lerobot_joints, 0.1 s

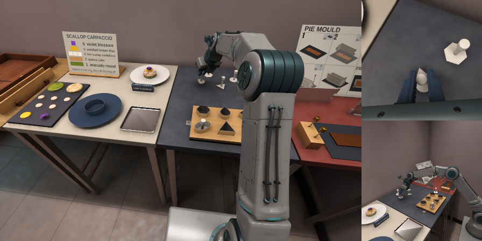R joints -4 35 7 72 10 42 -26, 755 140 61, 48 26 -84, 48 -88 0, 16. Torso joints 354. Base. Camera 4 159 486, 68 8 -72, 12 -99 0
{"j1.pos": -3.7, "j2.pos": 34.8, "j3.pos": 7.0, "j4.pos": 72.4, "j5.pos": 10.0, "j6.pos": 42.1, "j7.pos": -25.8, "grip.pos": 15, "t1.pos": 353.8, "forward.pos": 0.0, "left.pos": 0.0, "turn_left.pos": 0.0}

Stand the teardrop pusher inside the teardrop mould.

{"j1.pos": -6.2, "j2.pos": 30.4, "j3.pos": 3.7, "j4.pos": 73.0, "j5.pos": 8.4, "j6.pos": 44.7, "j7.pos": -18.9, "grip.pos": 0, "t1.pos": 353.9, "forward.pos": 0.0, "left.pos": 0.0, "turn_left.pos": 0.0}
